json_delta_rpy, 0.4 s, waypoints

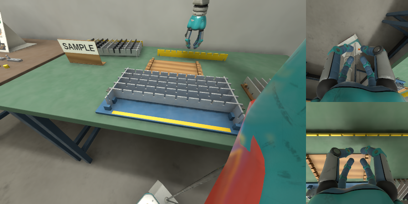R 438 -636 85, 4 -9 -100, -98 17 -6, 27, tips 0 -20 123, 20 0 123, 0 20 123, -20 0 123. L 381 373 165, 0 0 -100, 97 24 0, 27, tips 0 20 123, 20 0 123, 0 -20 123, -20 0 123. Base. Head -44 44. Camera 135 -57 269, 52 -50 -69, -70 -72 0

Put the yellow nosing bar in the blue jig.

{"right": {"position": {"x": 12.9, "y": -34.8, "z": -8.2}, "rotation": {"roll": -1.1, "pitch": -0.3, "yaw": 0.0}, "thumb": {"thumb_x": 0.0, "thumb_y": -0.5, "thumb_z": 0.0}, "index": {"index_x": 0.1, "index_y": 0.0, "index_z": 0.0}, "middle": {"middle_x": 0.0, "middle_y": -0.4, "middle_z": -0.1}, "ring": {"ring_x": -0.1, "ring_y": 0.0, "ring_z": 0.0}}, "left": {"position": {"x": -0.2, "y": 0.1, "z": 0.0}, "thumb": {"thumb_x": 0.0, "thumb_y": 0.1, "thumb_z": 0.0}, "index": {"index_x": 0.1, "index_y": 0.0, "index_z": 0.0}, "middle": {"middle_x": 0.0, "middle_y": 0.6, "middle_z": 0.3}, "ring": {"ring_x": -0.4, "ring_y": 0.0, "ring_z": 0.6}}}
